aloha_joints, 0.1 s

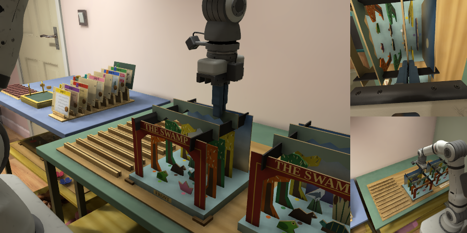R joints 5 21 109 1 49 -98, 544 -40 191, 0 1 -100, 100 3 0, 2. Torso joints 475. Base. Camera 21 -421 411, 67 66 -34, 70 -71 -1
[0.088, 0.366, 1.909, 0.017, 0.863, -1.702, 0.02, 0.475, 0.000, 0.000, 0.000]

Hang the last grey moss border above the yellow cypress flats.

[0.088, 0.367, 1.909, 0.017, 0.862, -1.702, 0.11, 0.475, 0.000, 0.000, 0.000]
